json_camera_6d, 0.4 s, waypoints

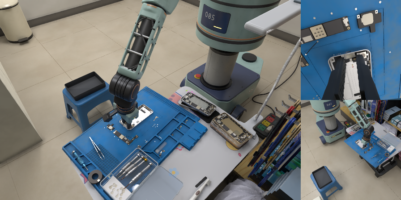R -95 101 827, -6 61 79, -72 -58 39, 17. Camera 1083, -1 -70 -71
{"arm": {"position": [-0.095, 0.101, 0.827], "rotation": [-0.696, 0.540, -0.473, -0.715, -0.580, 0.389], "gripper": 0.017}}

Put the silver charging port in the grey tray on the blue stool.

{"arm": {"position": [-0.094, 0.103, 0.830], "rotation": [-0.695, 0.543, -0.471, -0.717, -0.577, 0.392], "gripper": 0.014}}
